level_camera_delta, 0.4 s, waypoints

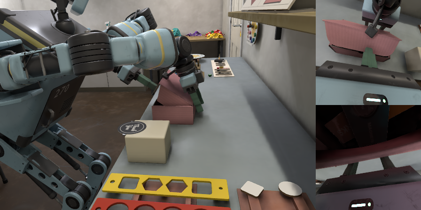R 127 306 777, 33 94 -6, 20 -1 98, 60. L -34 241 823, 80 58 -15, -19 1 -98, 0. Base. Camera 349, -2 36 93, 100 7 0

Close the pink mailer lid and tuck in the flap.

R502503500498499496500 L520522497497500490501 B500500500
